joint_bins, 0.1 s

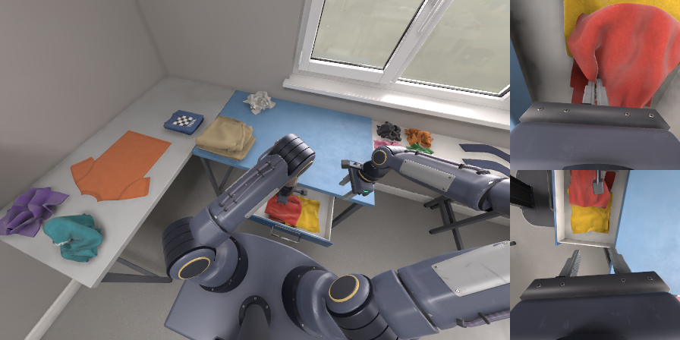R joints 32 36 37 104 -39 55 -74, 451 -219 941, -3 17 -99, 99 17 0, 55. L joints -38 83 -25 91 22 15 -80, 451 3 699, 9 0 -100, -100 1 -9, 2. Torso joints 554. Base. Camera 41 21 1555, 53 18 -83, 32 -95 0

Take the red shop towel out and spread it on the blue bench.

128 128 128 128 128 128 128 128 127 125 128 130 128 129 128 0 128 128 128 128
